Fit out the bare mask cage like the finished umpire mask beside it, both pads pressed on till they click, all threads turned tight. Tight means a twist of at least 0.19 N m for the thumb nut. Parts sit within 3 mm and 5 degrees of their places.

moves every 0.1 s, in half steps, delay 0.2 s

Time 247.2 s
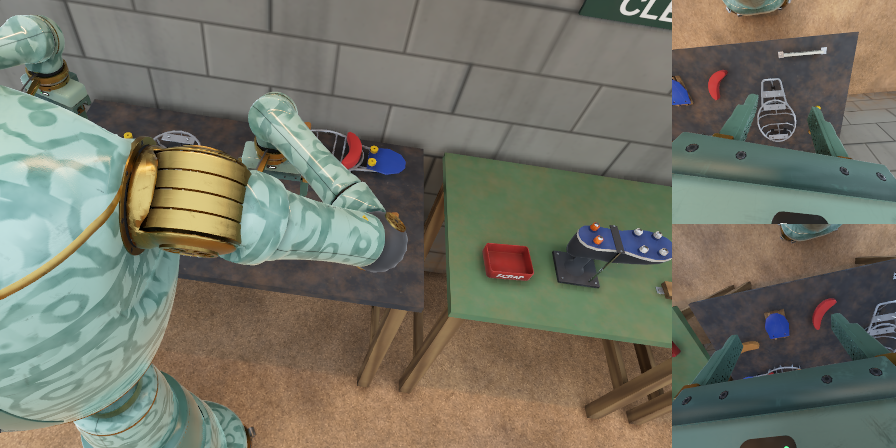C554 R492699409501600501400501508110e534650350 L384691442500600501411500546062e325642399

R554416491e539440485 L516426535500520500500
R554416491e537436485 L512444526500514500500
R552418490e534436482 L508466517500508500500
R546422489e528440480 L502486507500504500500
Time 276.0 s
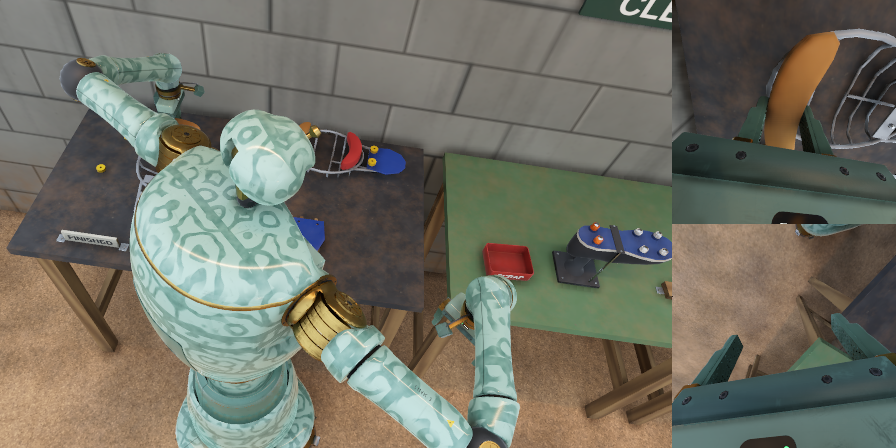C554 R595756355500600500436500577110e577703285 L406783534500600500489500401038e378694476

L500500498
hold
hold
L503502495
L507506489
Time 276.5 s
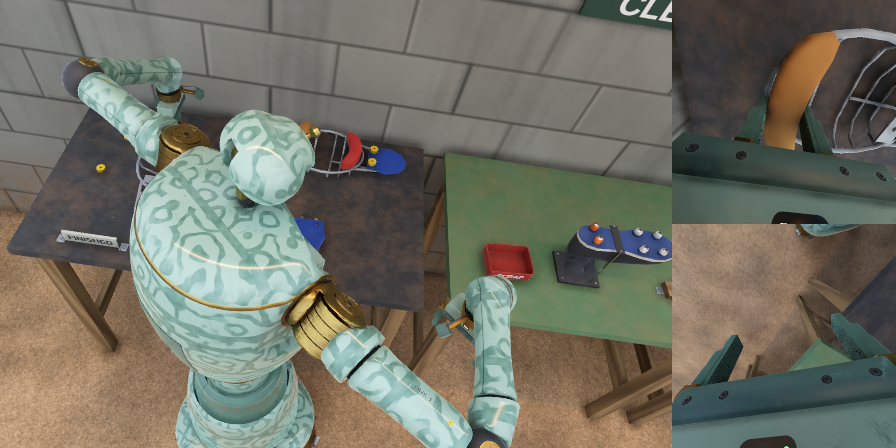C554 R595756355500600500436500577110e577703285 L406783534500600500489500401038e378694476

L504508493
L501506496
hold
L500500500
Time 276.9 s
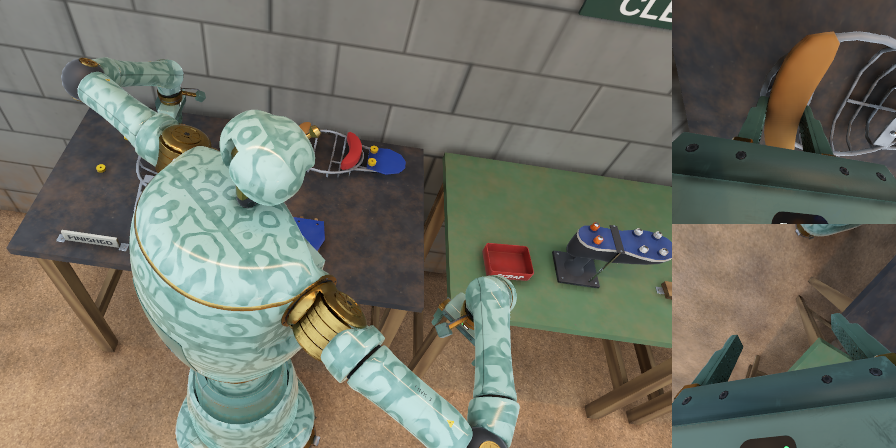C554 R595756355500600500436500576110e577703285 L407785532500600500489500401038e378694476

hold
hold
L498506500
L498514500
L498516500
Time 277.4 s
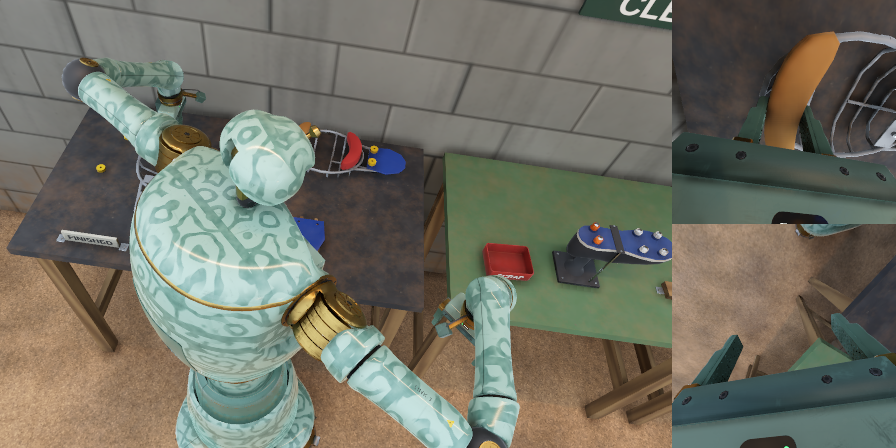C554 R595756355500600500436500576110e577703285 L407786532500600500489500401038e379694477

L500512500
L498508500
hold
hold
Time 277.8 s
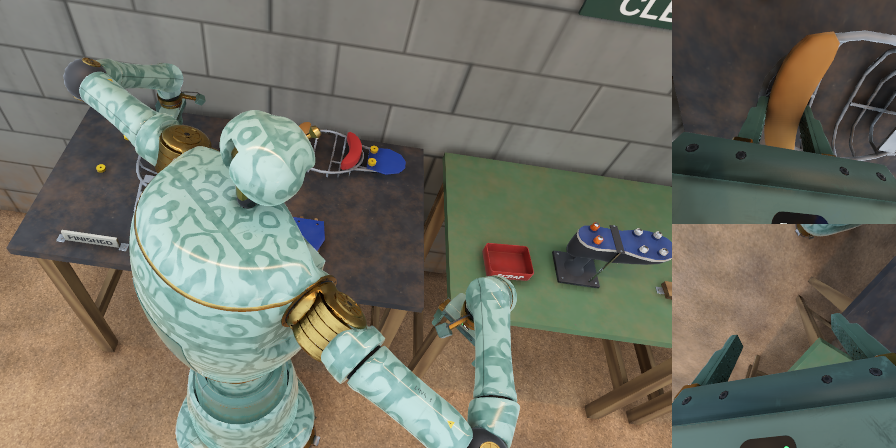C554 R595756355500600500436500577110e577703285 L407787532501600500489500401038e379695477

L498514500
L498520500
L498524500
L498528500500500502500
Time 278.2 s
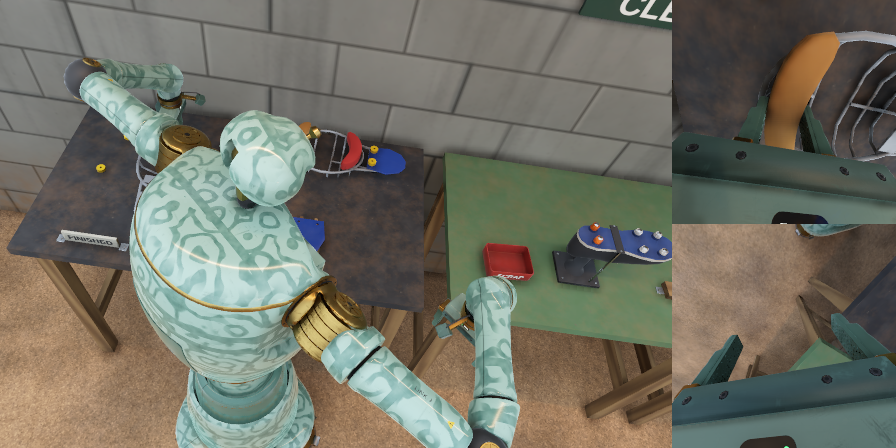C554 R595756354500600500436500576110e577703285 L407788532501600500489500401038e379695478

hold
hold
L498520500
L498510500
L498498500
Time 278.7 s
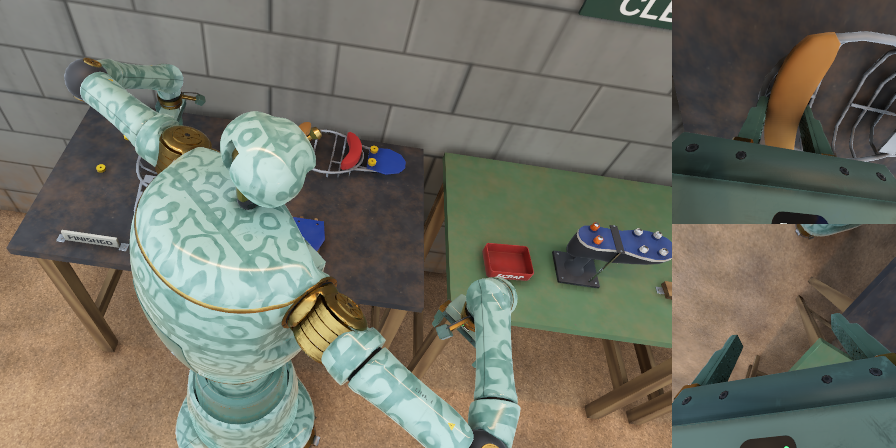C554 R595756354500600500436500576110e577704285 L407788532501600501489501401038e379695477

L498490500
L500488500
hold
hold
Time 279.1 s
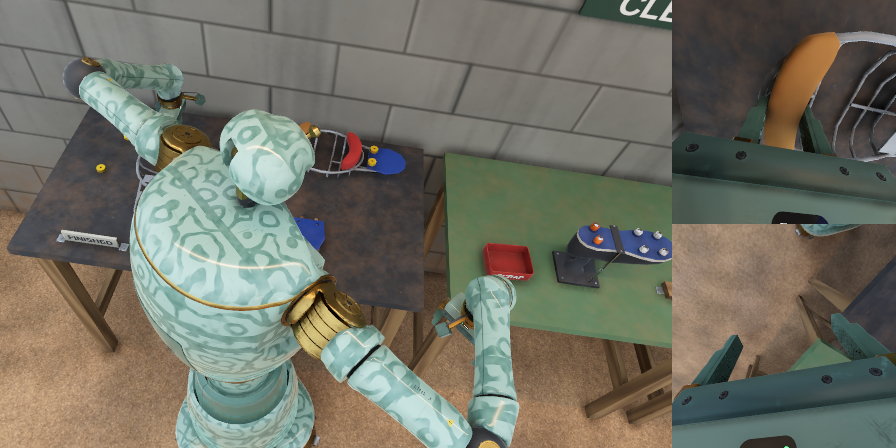C554 R595756355500600500436500577110e577704285 L407787533500600502489502401038e379694477

hold
L499502498
L499506498
L500504498
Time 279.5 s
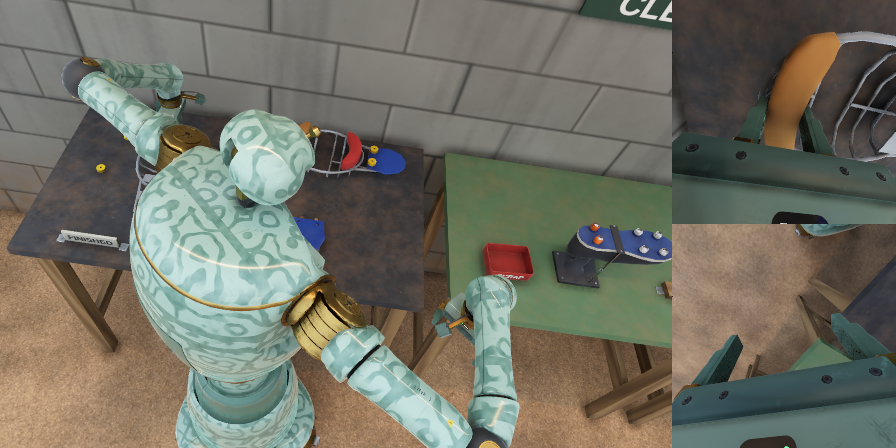C554 R595755355500600500436500577110e577703285 L407787533500600502489502401038e379694477

L500500498498500500520
hold
hold
hold
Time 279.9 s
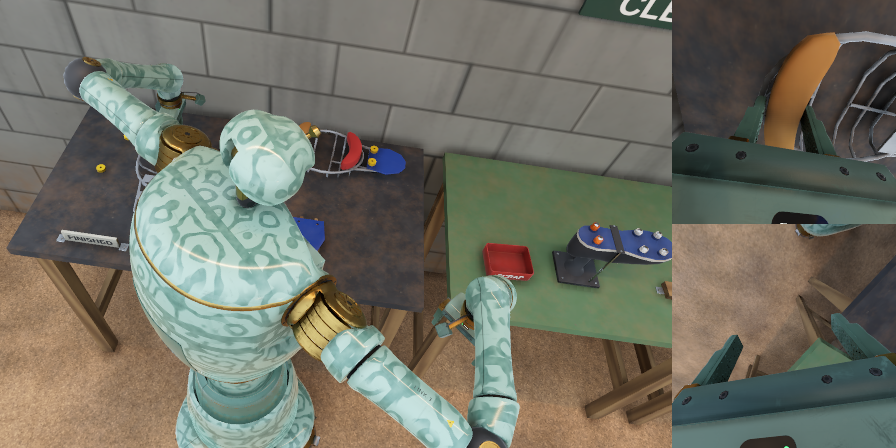C554 R595756355500600500436500577110e577703285 L407788533501600500489500401058e379694477

hold
hold
L500476500
L502452499500502500500e485496480
L510446494500510500500
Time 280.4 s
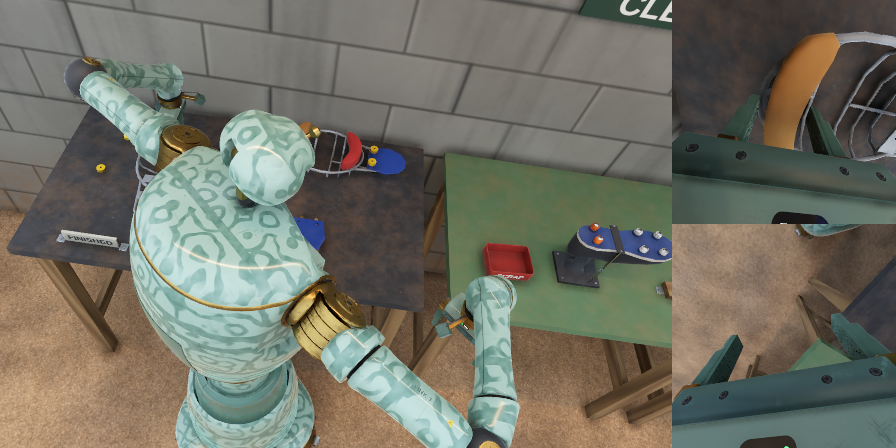C554 R595756355500600500436500577110e577703285 L407786533500600500489500401058e379694477

L518452492500520500500
L525470490500530502500
L532484488500536500500
L535492484498540500500
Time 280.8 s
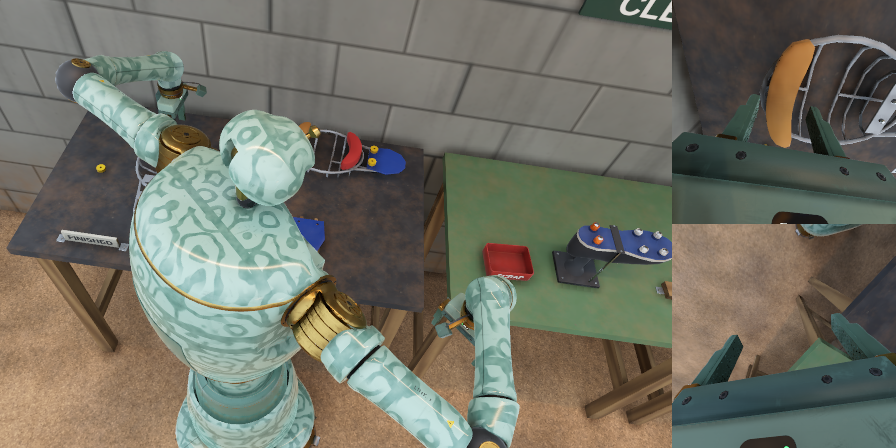C554 R595756355500600500436500577110e577703285 L411776531500600500475500403058e376692474

L537492483498544500500
L547494479500554500500
L558494475500564500500e504510507
L563496473499568498500e509512513
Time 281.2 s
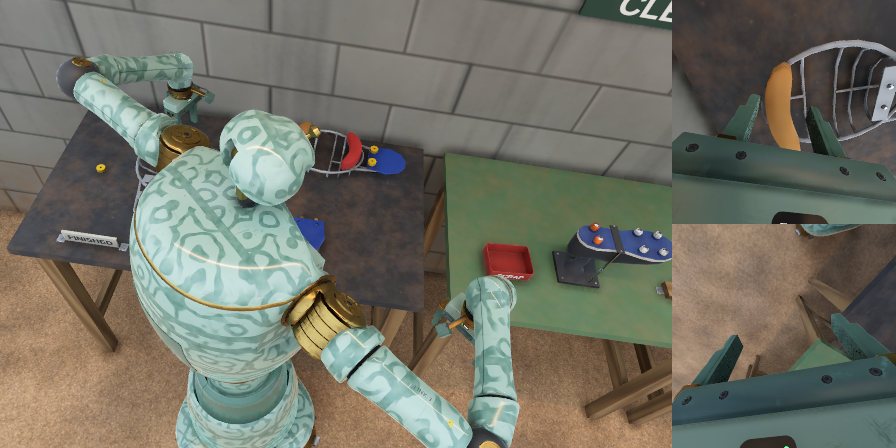C554 R595756355500600500436500576110e577703285 L419774527500600500443500418058e377692475

L560496474499568498540e511510515
L561498472498570500540
L563498473500568500540
L563500473500570500516
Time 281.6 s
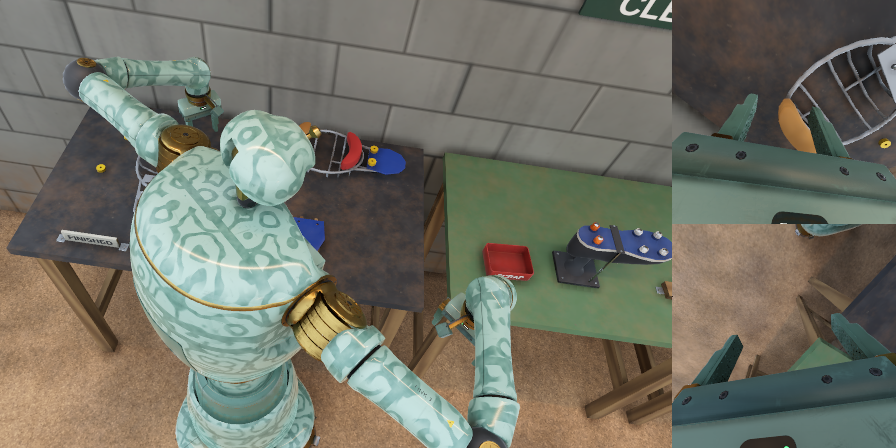C554 R595756355500600500436500577110e577703285 L435773520500600500406500465100e380695478

L560500474498570500500
L560500474498570500500
L563500473499568498500
L561500472499568498500
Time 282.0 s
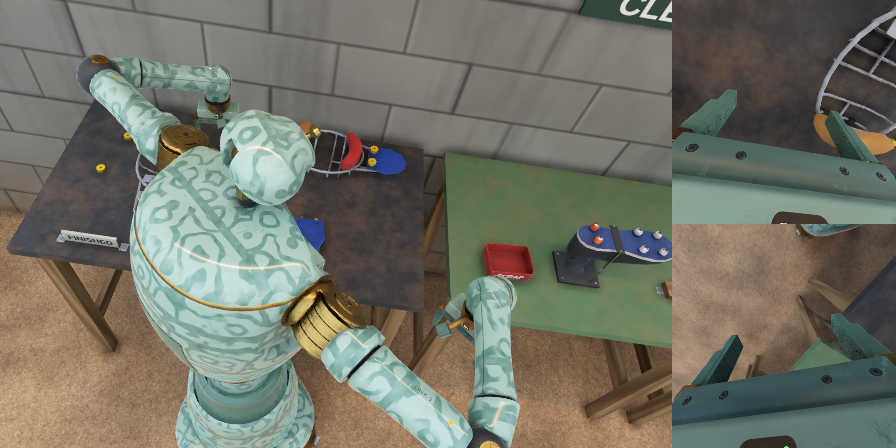C554 R595756355500600500436500577110e577703285 L447773515500600500401500512110e385697484

L561500472500570500500
L561498472500568500500
L561498470498570500500
L557500469498568500500
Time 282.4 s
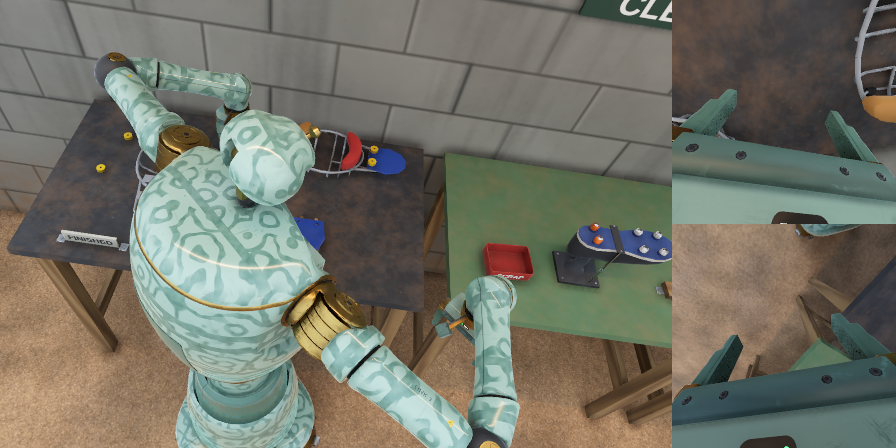C554 R595756355500600500436500576110e577703285 L463773508500600500426500567110e393699491

L557500469500568498500
L558500467500570498500
L554500466498568500500e553510526
L554500464498568500500e551504525
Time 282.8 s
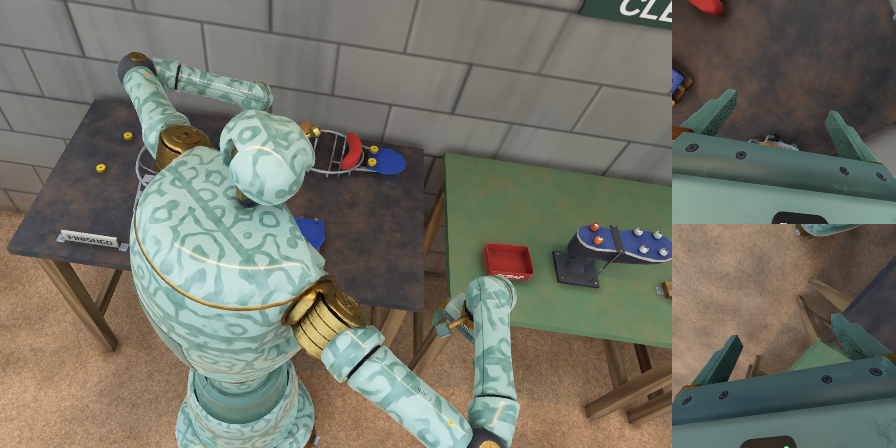C554 R595756355500600500436500576110e577703285 L474773502500600500465500594110e404703497

L555498462500570498500
L552498459500570500500
L550498457498570500500
L549500455498568500500
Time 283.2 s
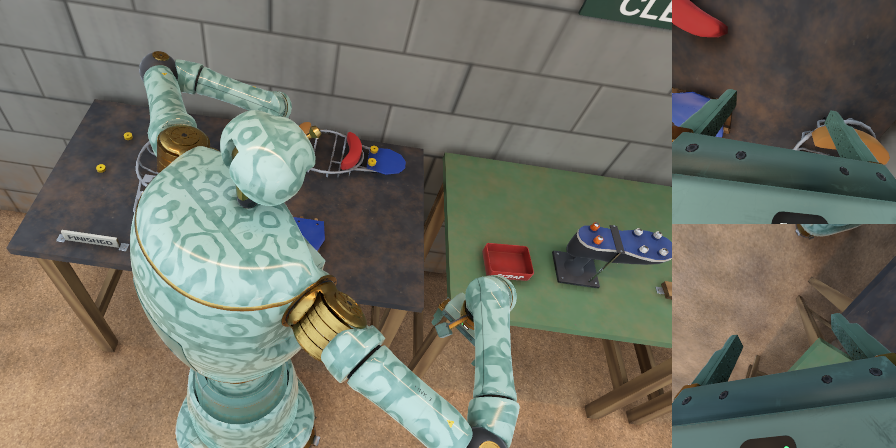C554 R595756355500600500436500576110e577704285 L486773493499600500518500598110e416705503

L547500452499570498500
L546500450499570498500
L543500445500570500500
L539500442500568500500
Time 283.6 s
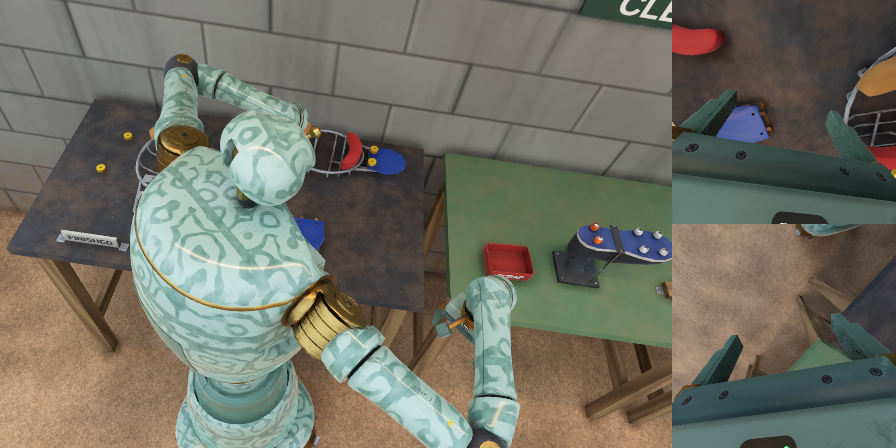C554 R595756355500600500436500577110e577704285 L497773483500600500566500575110e429708505

L540502440499570498500
L538508441499568498500
L537516443500568500500
L534528449500560500500
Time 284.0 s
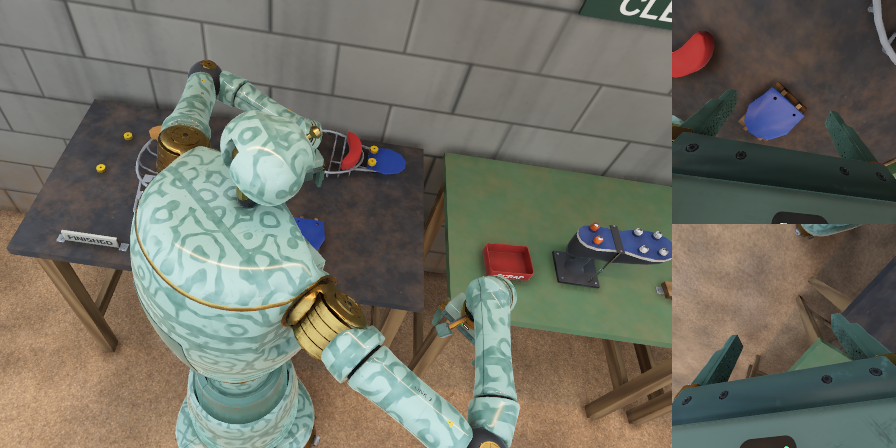C554 R595756355500600500436500577110e577704285 L507775468500600500597500524110e443712506

L528536455498550500500
L516542471498532500500
L505540487500514498500
L501524496
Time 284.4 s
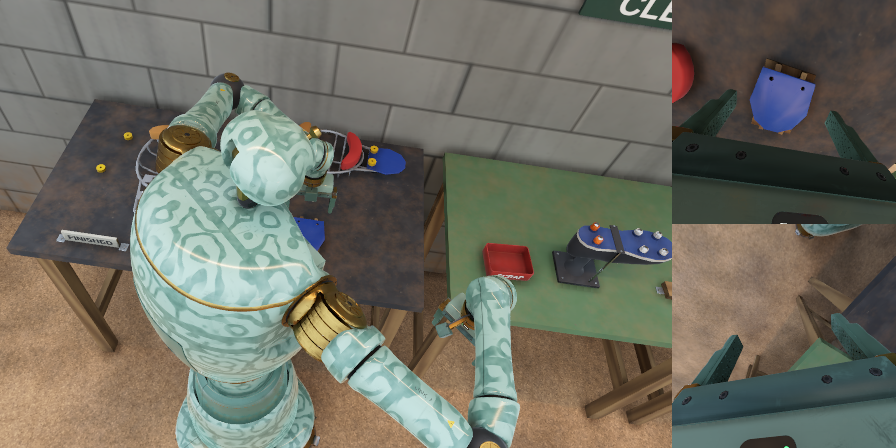C554 R595756355500600500436500576110e577704285 L512783460499600500600501492110e454719503

hold
hold
hold
hold
L498520501500502500500
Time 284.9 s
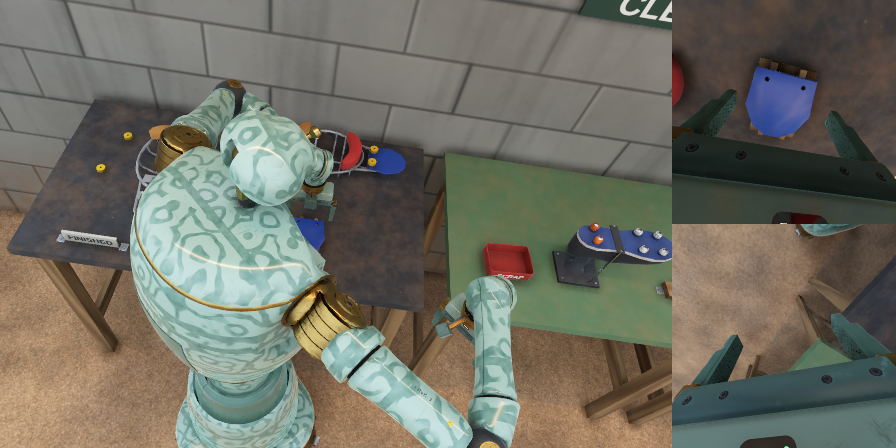C554 R595756355500600500436500577110e577704285 L512785460500600500600500491110e454721502

L498540501
L498548500
L498546500
L498542500500502500500
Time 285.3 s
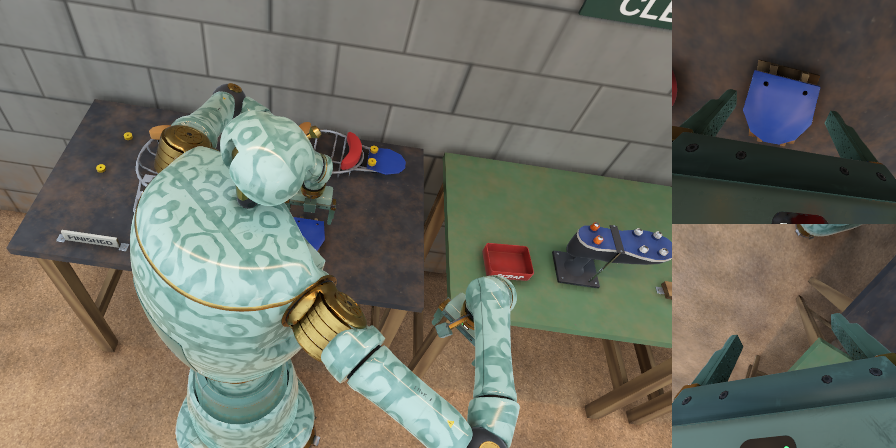C554 R595756355500600500436500577110e577704285 L512794460500600500600500490110e454725501

L498536500
L500520500
hold
hold
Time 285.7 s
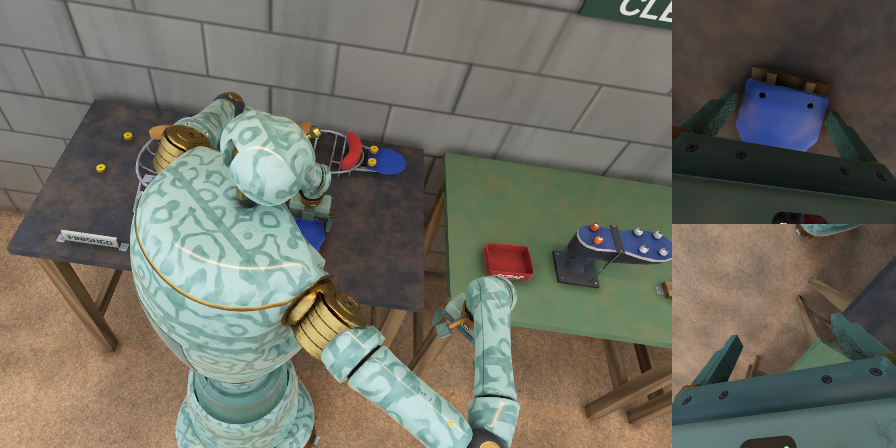C554 R595756355500600500436500577110e577704285 L512800460499600500599501489110e453729499

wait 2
L500500500500500500487
hold
L498498500
hold
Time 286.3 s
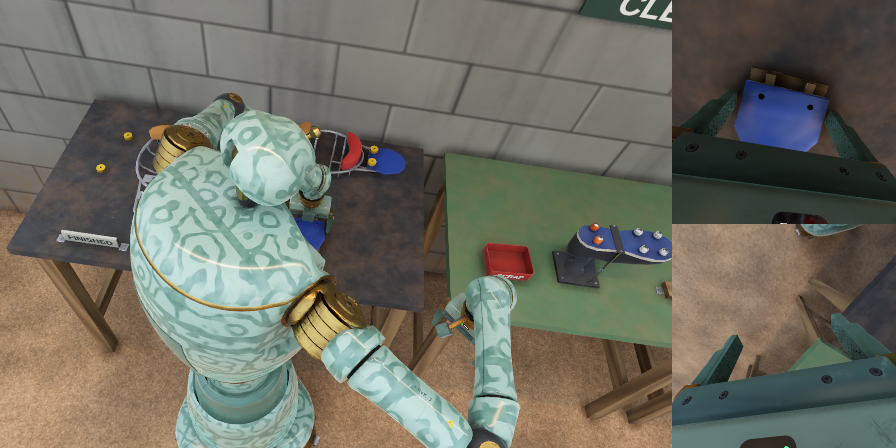C554 R595756355500600500436500577110e577704285 L512800460500600500599500489101e453729499

L500500500500500500495
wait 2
L498480500
L498458500
L500438500
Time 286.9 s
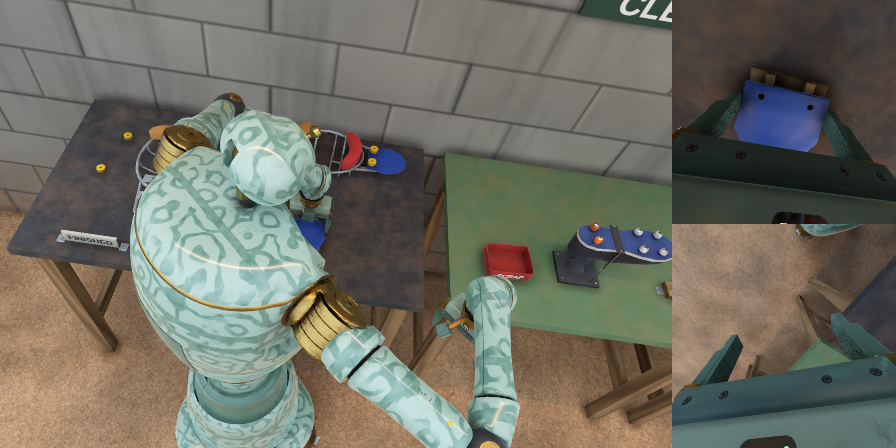C554 R595756355500600500436500576110e577704285 L512798460500600500599500489101e453728500

L500422500
L500418500
L500422500
L500438500
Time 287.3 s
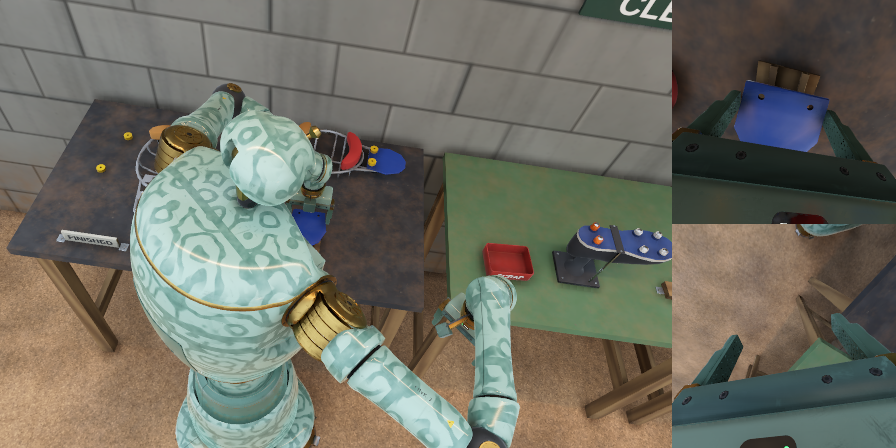C554 R595756355500600500436500577110e577704285 L512785460500600500599500489101e454719503

L500456500
L500478500
L500494500
hold
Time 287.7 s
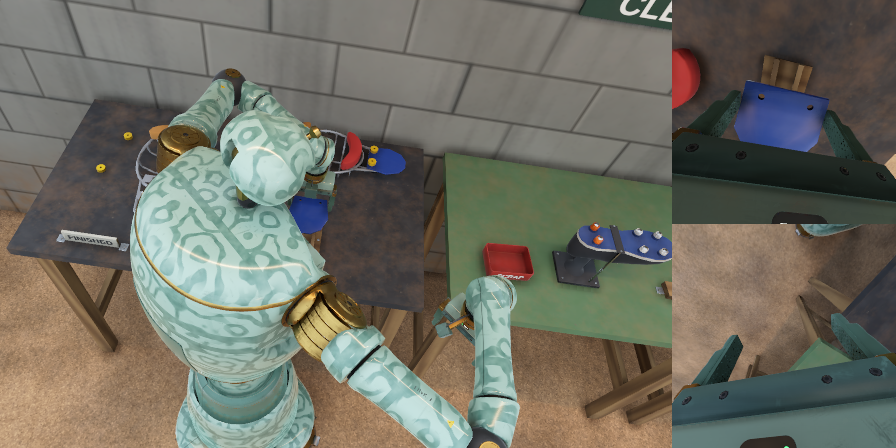C554 R595756355500600500436500577110e577704285 L512773460500600500599500489101e455713504

hold
B499501500
B494504500
B488508499
B482512499
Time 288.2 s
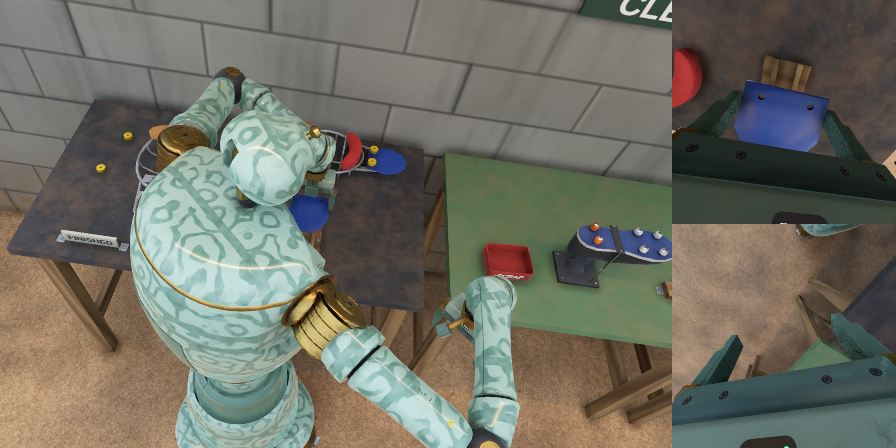C554 R594756355500600500436500577110e576704285 L511773460499600500599501489101e454713504

B476515499
B472518499
B467522498
B462525498
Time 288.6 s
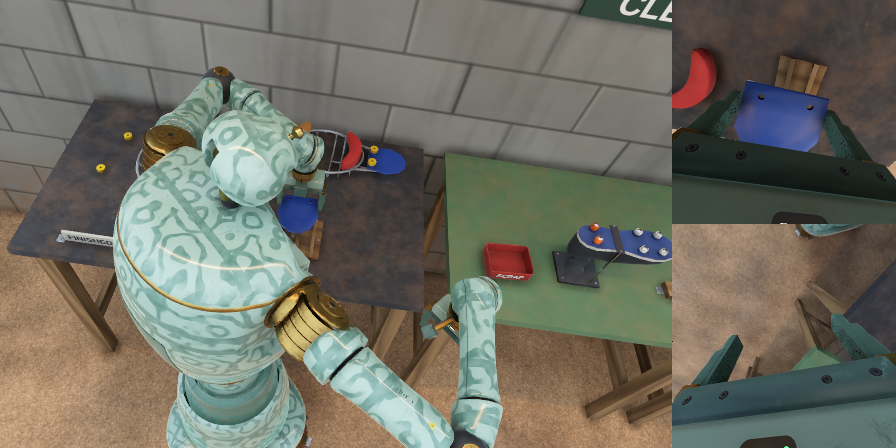C554 R584756353500600500436500577110e564704283 L501773459499600500599501489101e442713503

B459527498
B456529498
B454531498
B452532498
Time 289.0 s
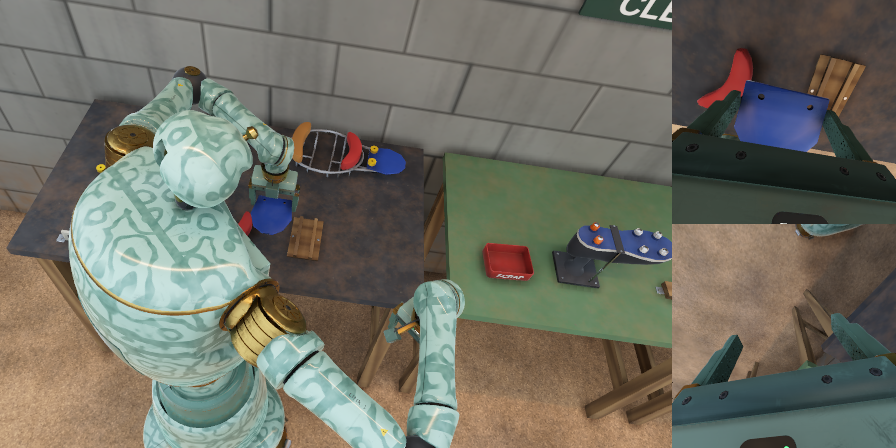C554 R560756350500600500436500577110e542704280 L478773456500600500599500488101e422713500

B452532498
B451532498
B453531498
B455529498
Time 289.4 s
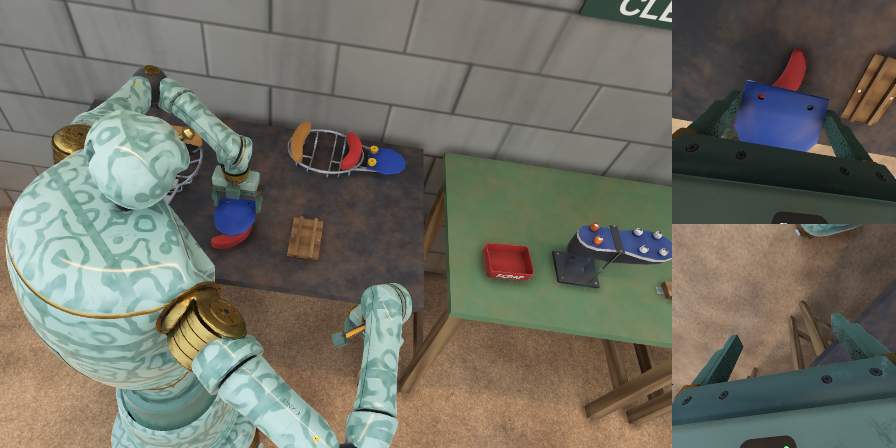C554 R538756347500600500437500577110e516704277 L456773454500600500599500488101e397713498

B458528498
B461526498
B465523498
B470520499
